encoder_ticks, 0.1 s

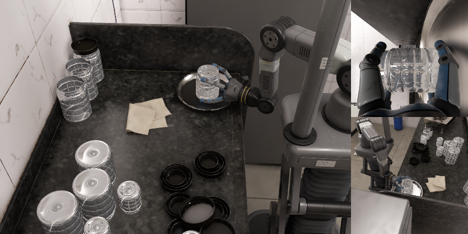R joints -46 84 103 -20 -97 -137, 307 405 62, 41 91 0, -65 29 -70, 123, tips 0 -67 124, 70 0 124, 0 70 124, -67 0 124. Torso joints 331. Camera -844 416 990, 72 7 -69, 8 -100 -2
1528,3007,3226,1821,942,485,123,0,-67,124,70,0,124,0,70,124,-67,0,124,331

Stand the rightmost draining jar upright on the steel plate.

1529,3006,3226,1820,943,486,126,0,-73,123,73,0,124,0,73,123,-74,0,123,331
